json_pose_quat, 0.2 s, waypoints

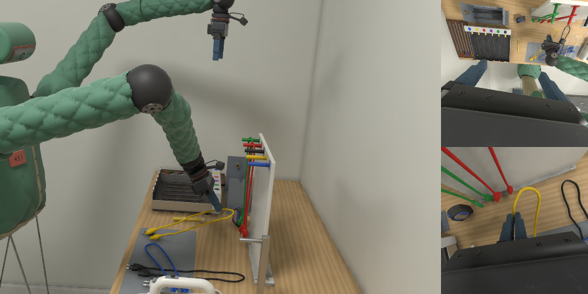R 728 241 149, 55 4 -84, 5 -100 -1, 5. L 654 489 641, 0 0 -100, 0 -100 0, 110. Camera 895 -1323 760, -11 96 -25, 99 13 8
{"right": {"position": [0.728, 0.241, 0.149], "rotation": [0.013, -0.958, -0.022, -0.285], "gripper": 0.005}, "left": {"position": [0.654, 0.489, 0.641], "rotation": [0.001, 1.000, 0.000, -0.001], "gripper": 0.110}}

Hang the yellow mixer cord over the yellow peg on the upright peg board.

{"right": {"position": [0.719, 0.241, 0.203], "rotation": [0.000, -0.949, -0.004, -0.316], "gripper": 0.000}, "left": {"position": [0.654, 0.488, 0.641], "rotation": [0.000, 1.000, 0.000, 0.000]}}
